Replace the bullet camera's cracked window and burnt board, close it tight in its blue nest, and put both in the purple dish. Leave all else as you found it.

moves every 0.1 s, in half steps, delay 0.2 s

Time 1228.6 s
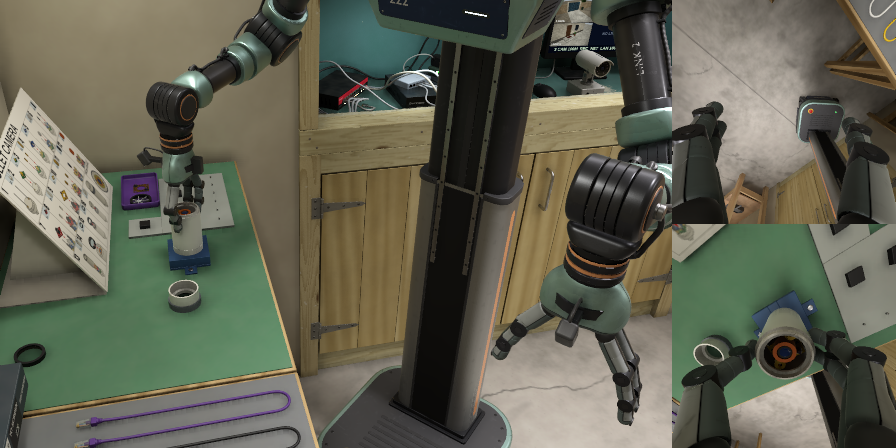C532 R430670529500600500521500598053t500464645i512535646m488535646e470600597 L568634387500600500418500558126t500575645i512426647m488426647e612601447

R502498502500390500500t500498500i500502500m500502500
R504498502500384500500t500498500i500501500
R502498502500382500500
R502498502500384500500i500501500
R502498502500384500500t500499500
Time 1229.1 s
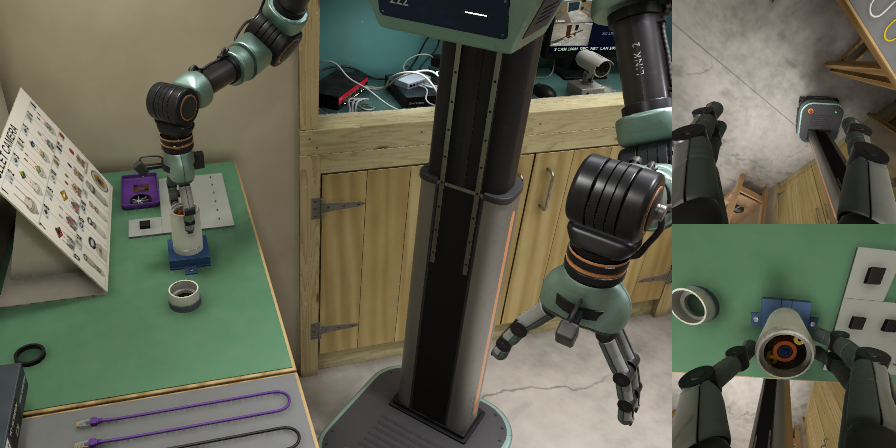C532 R430670529500600500443500582060t500461645i512538646m488539646e470600597 L568634387500600500418500558126t500575645i512426647m488426647e612601447

R502498502500384500500
R502498502500382500500
R502498504500384500500
R502498504500386500500
R502500504500384500500
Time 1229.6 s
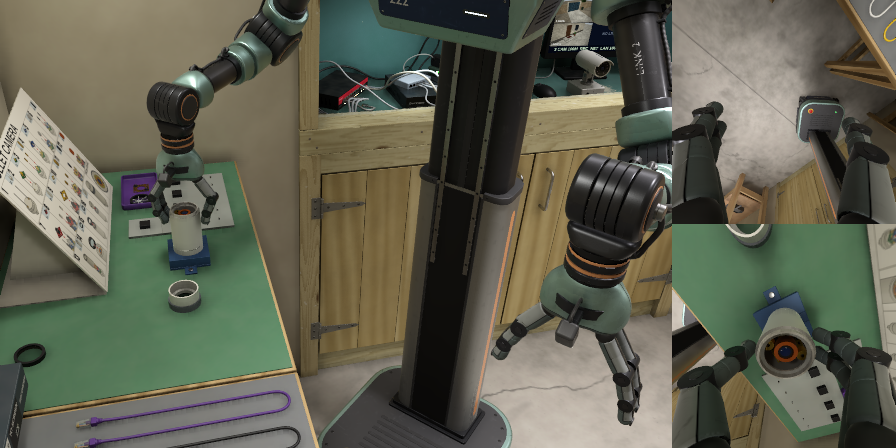C532 R430670529500600500400500494061t500460645i512539646m488539646e470600597 L568634387500600500418500558126t500575645i512426647m488426647e612601447

R500500502500386500500
R500498502500390500500
R500498502500430500500
R502498502500470500500
hold
